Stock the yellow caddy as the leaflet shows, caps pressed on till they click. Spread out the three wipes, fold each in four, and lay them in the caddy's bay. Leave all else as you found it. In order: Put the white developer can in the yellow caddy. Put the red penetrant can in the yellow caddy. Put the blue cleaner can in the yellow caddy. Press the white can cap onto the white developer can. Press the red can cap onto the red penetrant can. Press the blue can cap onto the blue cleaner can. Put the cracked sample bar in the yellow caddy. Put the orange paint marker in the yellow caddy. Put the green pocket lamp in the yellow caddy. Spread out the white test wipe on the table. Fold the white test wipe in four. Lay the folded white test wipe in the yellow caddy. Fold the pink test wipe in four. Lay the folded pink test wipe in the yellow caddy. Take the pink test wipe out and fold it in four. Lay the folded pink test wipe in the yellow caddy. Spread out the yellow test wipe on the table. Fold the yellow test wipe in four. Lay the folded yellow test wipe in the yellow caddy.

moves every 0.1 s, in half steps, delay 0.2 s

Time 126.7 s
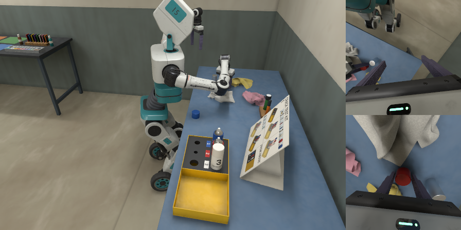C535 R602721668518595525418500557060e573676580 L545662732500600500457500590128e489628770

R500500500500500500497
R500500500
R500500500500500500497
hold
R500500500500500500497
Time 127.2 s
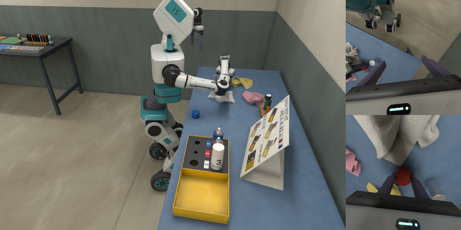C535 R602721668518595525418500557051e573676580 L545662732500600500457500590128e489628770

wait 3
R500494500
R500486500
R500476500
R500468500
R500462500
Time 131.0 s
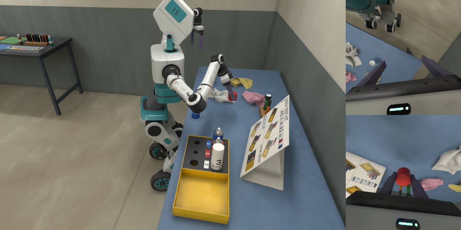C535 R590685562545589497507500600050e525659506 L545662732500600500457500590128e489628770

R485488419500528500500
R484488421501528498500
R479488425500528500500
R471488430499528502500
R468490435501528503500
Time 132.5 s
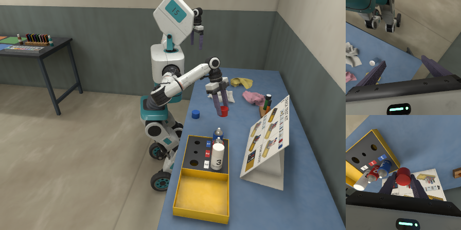C535 R563677508524593473577499564050e482643505 L545662732500600500457500590128e489628770

R469498454502522504500e468466519
R474502457501520503500
R478504459502520501500
R478502459502518501500
R477502461502518501500
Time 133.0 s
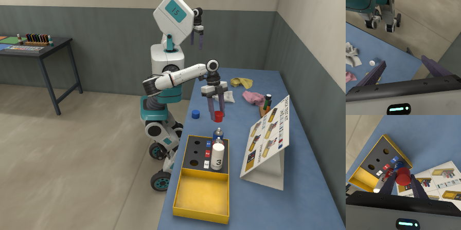C535 R555676496515594471589500547050e474635509 L545662732500600500457500590128e489628770

R477504461502518501500
R480504463500516500500
R481502468500514500500
R487500479500510500500
R494502487499506502500
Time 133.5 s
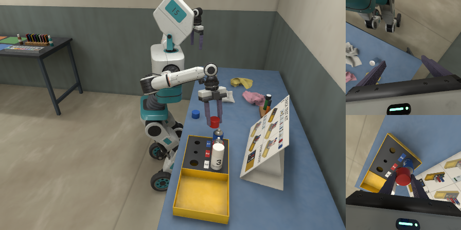C535 R550677485510595471595500532050e471634510 L545662732500600500457500590128e489628770

hold
hold
hold
R501500494
R503500488
R507502481
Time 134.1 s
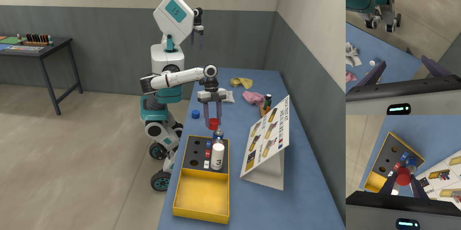C535 R549677483509595470596500530050e471634510 L545662732500600500457500590128e489628770

R508502475
R509502468
R510502464
R510502464
R510502467
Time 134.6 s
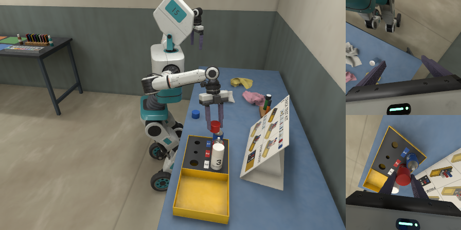C535 R551678477509595470596500530050e474634509 L545662732500600500457500590128e489628770

R509502468
R508504470e514510492
R507508476
R504512486
R501514494500500500500
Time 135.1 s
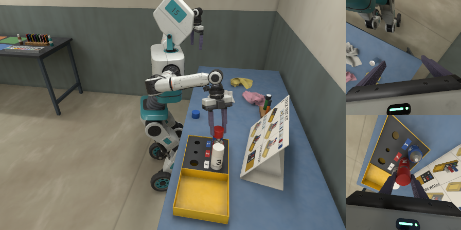C535 R553679468509595470596500530050e478636507 L545662732500600500457500590128e489628770

R501516498
R500516500
R500516500
R500516500
R500514500
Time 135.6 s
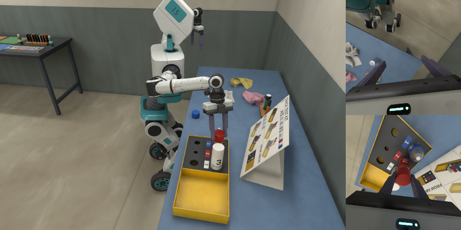C535 R554683467509595470596500530051e477637507 L545662732500600500457500590128e489628770

R500512500
R500510500
R500510500
R500510500
R500510500
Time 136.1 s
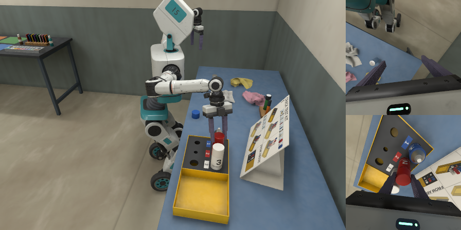C535 R554687466509595470596500530051e477637507 L545662732500600500457500590128e489628770

R500508500
R498508499
hold
hold
R498508499502500501493
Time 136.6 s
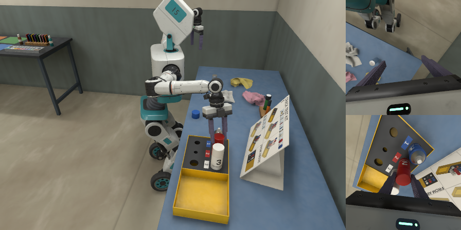C535 R554688467509595470595500530051e476637507 L545662733500600500457500590128e489627770

hold
hold
R498510499500500500504
hold
R499512497
R501514498
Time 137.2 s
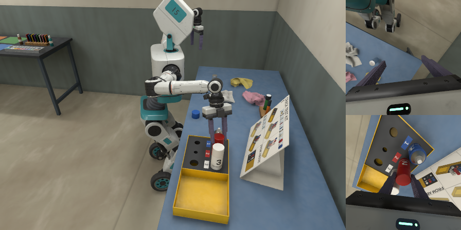C535 R554688467510595470595499530051e476637508 L545663733500600500457500590128e489628770

R499516497
R499518497
R499520497
R499522497
R499522497
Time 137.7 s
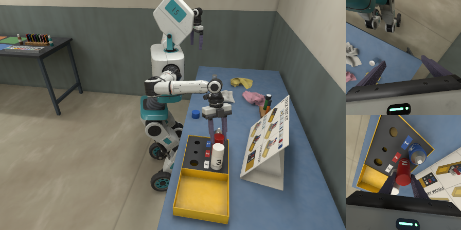C535 R554688467510595470595499530051e476637508 L545663733500600500457500590128e489628770

R501522498
R498522499
hold
R499520497
hold
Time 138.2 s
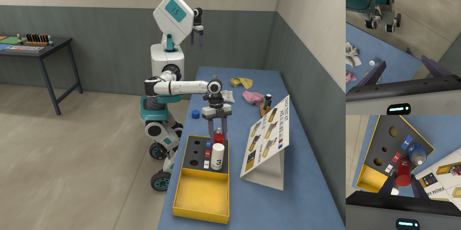C535 R554689466511595469595499530051e475637508 L545663733500600500457500590128e489628770

hold
R498516499502502504506
R498514499
R498508499503500502500
R498504499
R498496499
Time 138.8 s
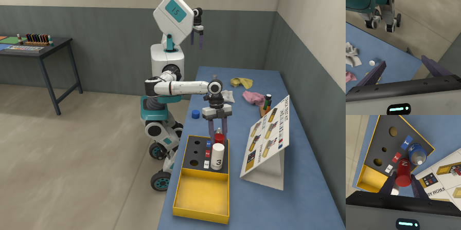C535 R554689466510595470596500530051e476637508 L545663733500600500457500590128e489628770

R498492499
R500486500
R500486500
R500490500
hold
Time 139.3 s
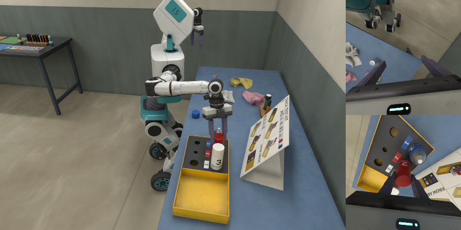C535 R554688466509595471596500530051e477637507 L545662732500600500457500590128e489627770

hold
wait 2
R500502500
R500506500
R500506500
R500506500
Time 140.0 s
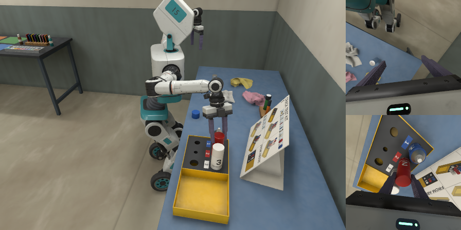C535 R554687466509595471595500530051e477637507 L545662732500600500457500590128e489627770

R499506502
R499504502
R500502500
R500498500
R500498500
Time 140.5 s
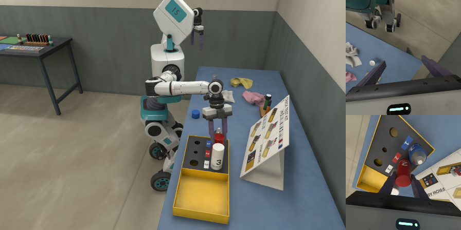C535 R554689466509595471595500530051e476637507 L545662732500600500457500590128e489628770

hold
hold
R500500500500500500515
hold
hold
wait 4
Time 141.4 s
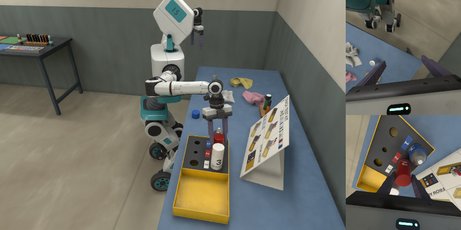C535 R554689466509595471595500530066e476637507 L545662732500600500457500590128e489628770

hold
R499492502
R498484503
R496474507e500502500
R496468511
R496462514
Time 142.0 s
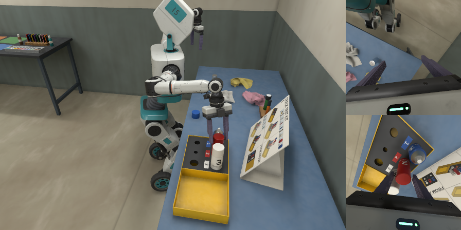C535 R553686467509595471595500530066e476637508 L545662732500600500457500590128e489628770

R497462517500498500500
R501468526500494500500
R504478537500490500500
R508488549500486500500
R511496560500482500500
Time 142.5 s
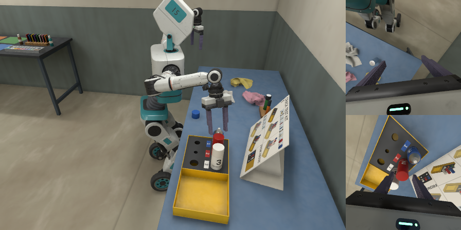C535 R553677474511595471594500534066e476635508 L545662732500600500457500590128e489628770

R515500566500478500500
R516502567502476501500e499510497
R515506569502476501500e503512495
R517508570502474501505
R518510573503472502500
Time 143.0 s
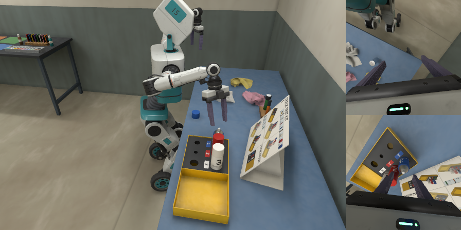C535 R556677490515595473586500550066e474636509 L545662732500600500457500590128e489628770

R518514576507470504509
R520516577506468506500
R522516578506466506505
R520516577506466506500
R520518577504468505505
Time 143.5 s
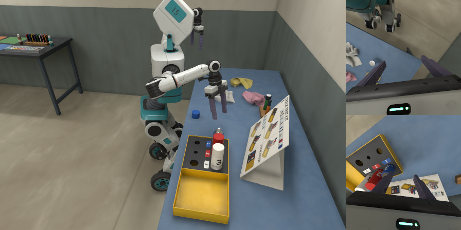C535 R562681512519596482566501575080e480639506 L545662732500600500457500590128e489628770

R518518576504468505500e545522487
R513518573506468506500e547526488
R507518567505470507500
R501518561503472506500
R495518557503474506500
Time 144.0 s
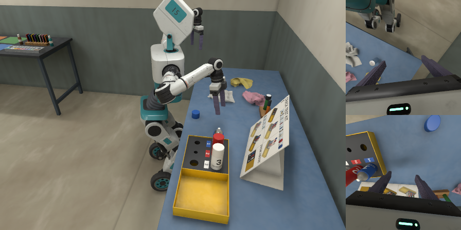C535 R566685532518598491541501591085e493644503 L545662732500600500457500590128e489628770

R491518555502474508500
R491520555502474508500
R494520554502474508500
R492520553502476508500
R492520553500476507500
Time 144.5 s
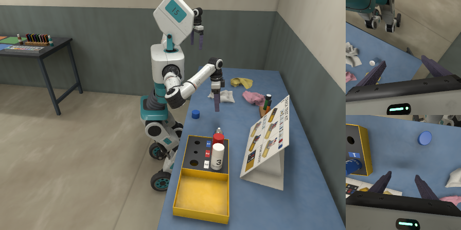C535 R564691548512599496516502599085e505651502 L545662732500600500457500590128e489628770

R492518553500474507500
R491518555502474508500e569544517
R492518553501474510500e563530518
R490518552499474509500e558520520
R491518548500476507500e545514517
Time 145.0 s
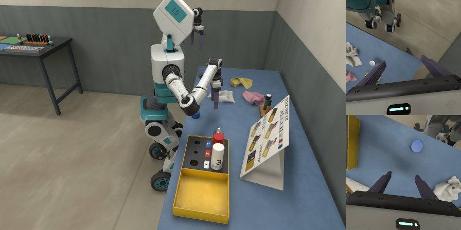C535 R562696563505600499492501600085e524663506 L545662732500600500457500590128e489628770

R494516543503480506500e537510517
R496510530502486504500e525504512
R497506517501492503500e516498509
R498502508
hold
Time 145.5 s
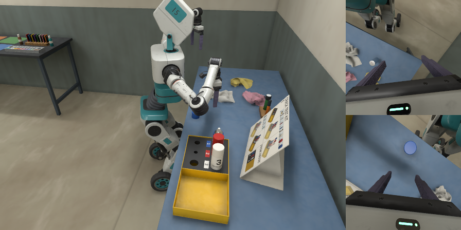C535 R560699572500600500476501597085e533665510 L545662732500600500457500590128e489628770

hold
hold
B496500500
B483500500
B467500500
B456500500
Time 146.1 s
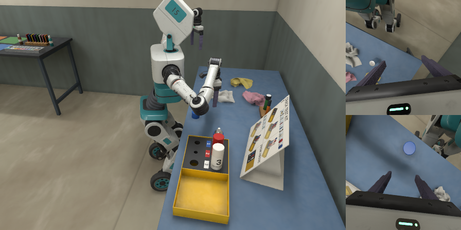C535 R558700572500600500475500597085e530665510 L543663732500600500457500590128e486628770

B452500500
B457500500
B470500500
B487500500
hold
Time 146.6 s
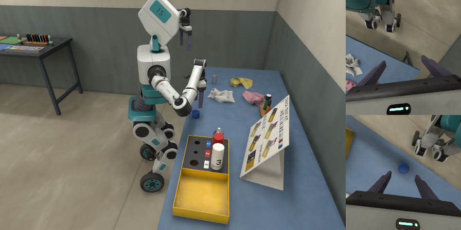C535 R534699569501600500475500597085e508665507 L519662729501600500457500590128e463628767

hold
hold
hold
hold
hold
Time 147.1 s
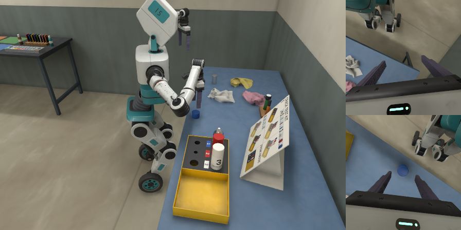C535 R534699569500600500475500597085e508665507 L520662729500600500457500590128e463628767

R500504500
R500510500
R500516500e488492493
R500522500500500500497e486498492
R499526497e485502494
R498528499
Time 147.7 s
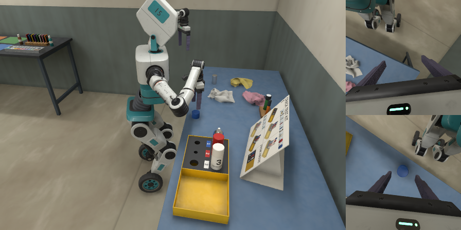C535 R534703569500600500475500597085e506664506 L520662729500600500457500590128e463628767

R500528500
R500528500
R499528497
R499528497500500500497
R500526500500500500497
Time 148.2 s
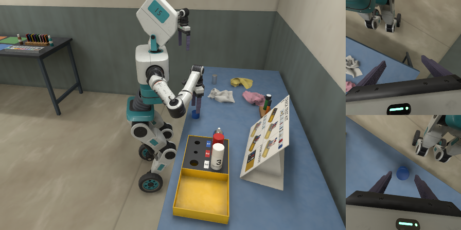C535 R534711569500600500475500597082e502665505 L520662729500600500457500590128e463627767

R500524500500500500497
R500522500
R500520500500500500497
R500520500
R500520500501500498497
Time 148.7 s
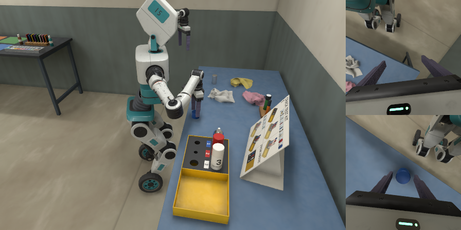C535 R534717569499600500475500597073e500666504 L520662729500600500457500590128e463627767

R500518500
R500514500500500500500
R500510500
R500506500
hold
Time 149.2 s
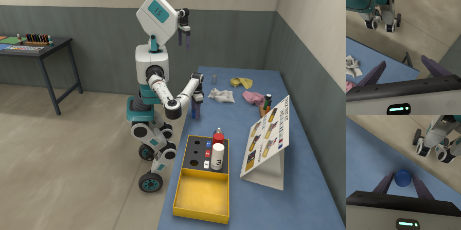C535 R534722569500600500475500597070e499666504 L520662729500600500457500590128e463627767

R500500500500500500497
hold
hold
hold
hold
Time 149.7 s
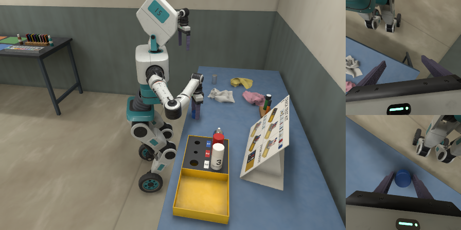C535 R534722569500600500475500597067e499666504 L520662729500600500457500590128e463627767

R500500500500500500497
hold
R500500500500500500497
hold
R500500500500500500497
hold
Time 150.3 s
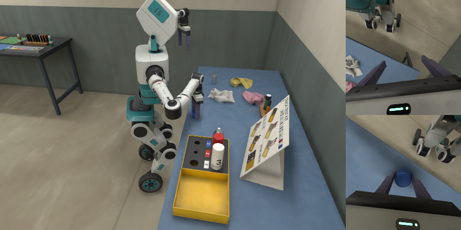C535 R534722569500600500475500597061e499666504 L520662729500600500457500590128e463627767

R500500500500500500497
hold
R500500500500500500497
hold
R500500500500500500497
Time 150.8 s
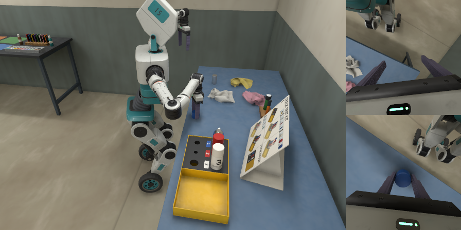C535 R534722569500600500475500597052e499666504 L520662729500600500457500590128e463627767

hold
hold
hold
R500494500
R501486498
R502476497
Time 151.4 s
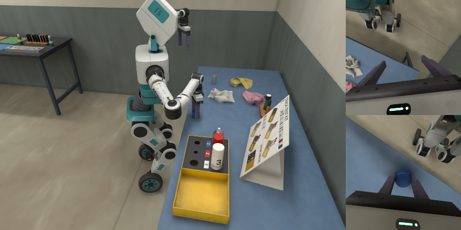C535 R534722569500600500475500597051e499666504 L520662729500600500457500590128e463627767

R502470497
R503466495
R506462494500502500500
R508460486499506497497
R513462478500510496500
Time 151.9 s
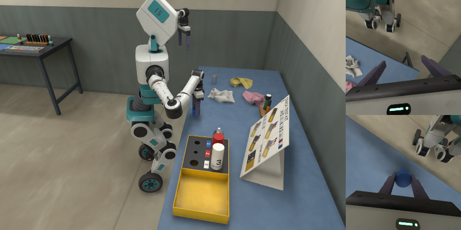C535 R535714568500600500476500597051e500665504 L520662729500600500457500590128e463627767

R519462467500516493500
R524462459500520493500
R528462452499524490500
R529462450499526490500
R529464450499526490500
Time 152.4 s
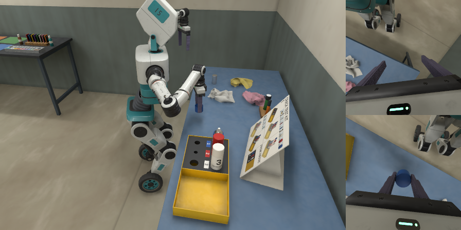C535 R540703560506600500489501599050e494660501 L520662729500600500457500590128e463627767

R528464452499524490500
R528462452499524490500
R529462450499526490500
R525466450499526490500
R522470450500528493500
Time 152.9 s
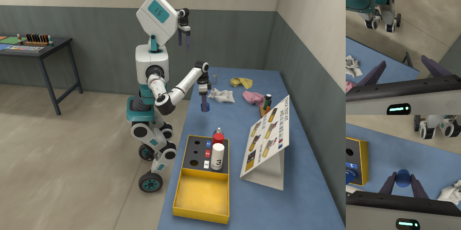C535 R548693546515599497514501599050e488656500 L520662729500600500457500590128e463627767

R514476452502530497500
R507482456502530501500
R503486455502530504500
R500490456504532505500
R498492455504532505500
